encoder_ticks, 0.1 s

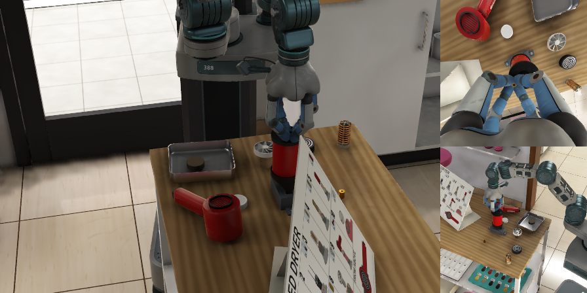R joints 7 -30 37 68 0 75 -100, 659 165 184, 0 0 -100, -54 84 0, 6, tips 0 -11 156, 13 0 157, 0 13 156, -12 0 157. Torso joints 588. Base. Camera 1844 56 901, -84 -2 -53, -1 100 -3
2125,1707,2469,2827,2053,2897,908,6,0,-11,156,13,0,157,0,13,156,-12,0,157,588,0,0,2048

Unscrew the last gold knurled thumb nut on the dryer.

2150,1673,2477,2812,2055,2903,603,0,0,-10,155,10,0,155,0,10,154,-9,0,155,588,0,0,2048
